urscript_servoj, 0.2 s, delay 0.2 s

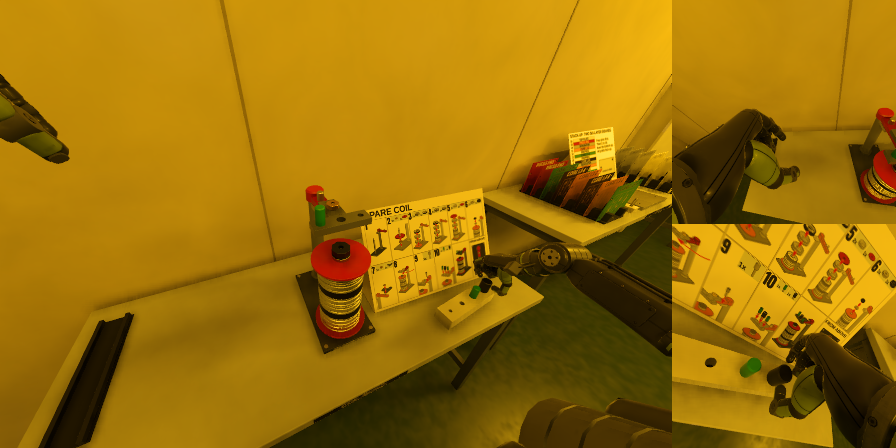R joints 127 111 -130 88 84 -49 -11, 344 -634 62, 1 1 -100, 99 -17 1, 23, tips 17 21 106, 17 74 107, 6 44 75, -10 40 66, -22 39 60. L joints 147 36 -80 103 102 -104 101, 359 100 550, 22 -30 -93, -90 -42 -8, 29, tips 15 -16 125, 15 -77 125, 6 -43 74, -10 -41 66, -21 -39 60. Torso joints 338. Base. Head -23 34. Camera 101 -38 586, 76 -33 -55, -40 -92 0
servoj([2.2245, 1.9450, -2.2610, 1.5362, 1.4741, -0.8520, -0.2001]) # right
rq_move(193) # right
set_thumb([0.017, 0.021, 0.106]) # right
set_index([0.017, 0.074, 0.107]) # right
set_middle([0.006, 0.044, 0.075]) # right
set_ring([-0.010, 0.040, 0.066]) # right
set_little([-0.022, 0.039, 0.060]) # right
servoj([2.5594, 0.6268, -1.4041, 1.8004, 1.7783, -1.8099, 1.7577]) # left
rq_move(178) # left
set_thumb([0.015, -0.016, 0.125]) # left
set_index([0.015, -0.077, 0.125]) # left
set_middle([0.006, -0.043, 0.074]) # left
set_ring([-0.010, -0.041, 0.066]) # left
set_little([-0.021, -0.039, 0.060]) # left
set_torso([0.338])
set_base([0.000, 0.000, 0.0000])
set_head([-0.4089, 0.5877])

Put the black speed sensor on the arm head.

servoj([2.2243, 1.9445, -2.2676, 1.5339, 1.4759, -0.8435, -0.2009]) # right
rq_move(213) # right
set_thumb([0.017, 0.026, 0.106]) # right
set_index([0.017, 0.069, 0.107]) # right
set_middle([0.006, 0.044, 0.074]) # right
set_ring([-0.010, 0.041, 0.066]) # right
set_little([-0.021, -0.039, 0.059]) # left
set_base([0.000, 0.000, -0.0001])
